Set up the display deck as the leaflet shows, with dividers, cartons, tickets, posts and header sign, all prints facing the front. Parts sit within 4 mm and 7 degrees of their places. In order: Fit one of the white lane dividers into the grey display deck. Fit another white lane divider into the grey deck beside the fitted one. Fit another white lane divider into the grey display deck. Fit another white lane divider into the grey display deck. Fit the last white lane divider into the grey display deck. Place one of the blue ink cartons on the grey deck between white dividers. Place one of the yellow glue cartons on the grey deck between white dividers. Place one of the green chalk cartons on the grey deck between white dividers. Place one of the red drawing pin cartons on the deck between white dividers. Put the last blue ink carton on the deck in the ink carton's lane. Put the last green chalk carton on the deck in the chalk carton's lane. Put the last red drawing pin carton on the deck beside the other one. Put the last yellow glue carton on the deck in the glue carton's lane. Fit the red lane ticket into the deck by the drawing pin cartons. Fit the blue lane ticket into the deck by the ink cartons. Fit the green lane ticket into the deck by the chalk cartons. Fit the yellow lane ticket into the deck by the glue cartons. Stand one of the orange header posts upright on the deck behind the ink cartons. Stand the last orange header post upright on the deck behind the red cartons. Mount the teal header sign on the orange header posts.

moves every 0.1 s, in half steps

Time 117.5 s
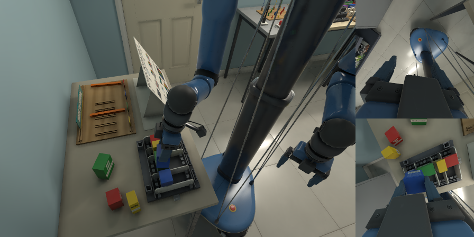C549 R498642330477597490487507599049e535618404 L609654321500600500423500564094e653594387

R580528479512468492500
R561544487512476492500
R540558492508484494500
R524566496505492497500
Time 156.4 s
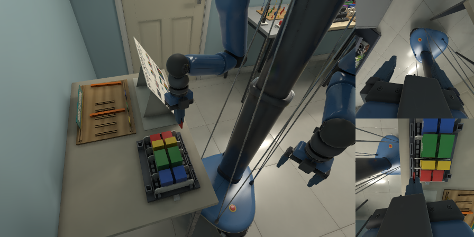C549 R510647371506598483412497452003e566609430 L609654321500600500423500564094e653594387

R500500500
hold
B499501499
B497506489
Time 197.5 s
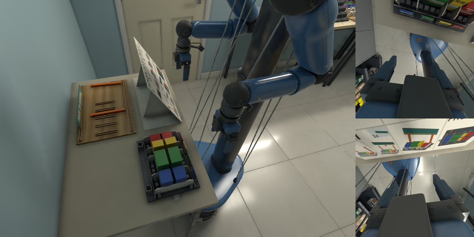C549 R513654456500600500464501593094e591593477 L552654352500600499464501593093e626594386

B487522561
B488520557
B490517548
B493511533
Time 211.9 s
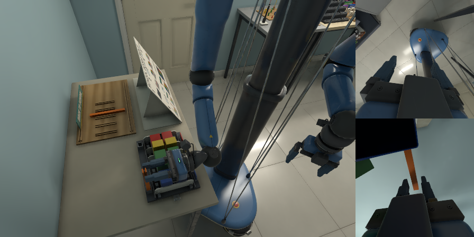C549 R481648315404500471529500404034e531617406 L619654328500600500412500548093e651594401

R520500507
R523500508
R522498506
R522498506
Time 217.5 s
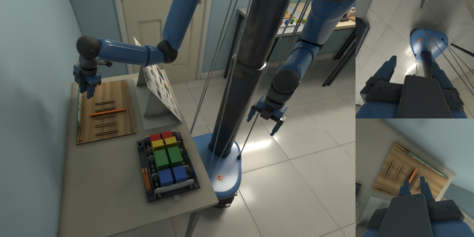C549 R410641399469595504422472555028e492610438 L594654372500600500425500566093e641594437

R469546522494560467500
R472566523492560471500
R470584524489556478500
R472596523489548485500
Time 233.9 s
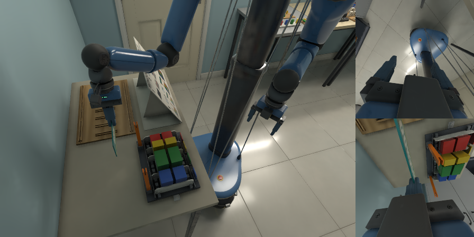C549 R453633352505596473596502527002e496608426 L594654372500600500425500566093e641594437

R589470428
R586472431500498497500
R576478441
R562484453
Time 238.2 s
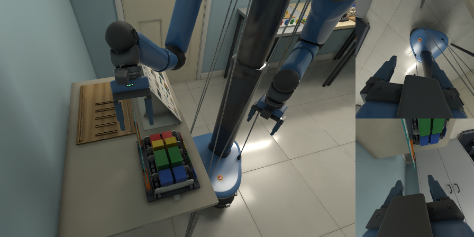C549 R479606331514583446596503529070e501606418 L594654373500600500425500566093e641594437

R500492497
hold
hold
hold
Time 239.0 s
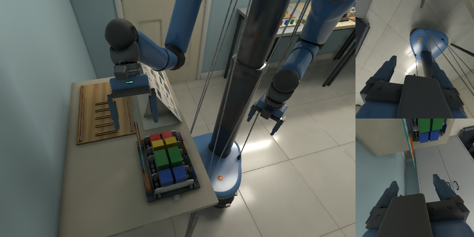C549 R479605331515582444596503529094e501606419 L594654373500600500425500566093e641594437

hold
hold
hold
hold
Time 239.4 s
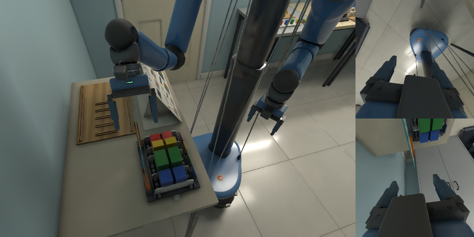C549 R479605331515582444596503529094e501606419 L594654372500600500425500566093e641594437

hold
hold
hold
hold
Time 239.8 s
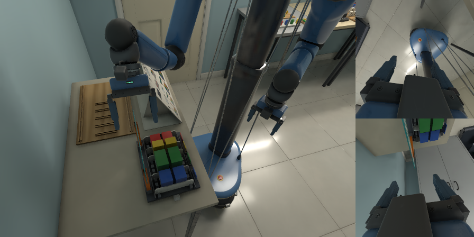C549 R479605331515582444596503529094e501606419 L594654372500600500425500566093e641594437

done
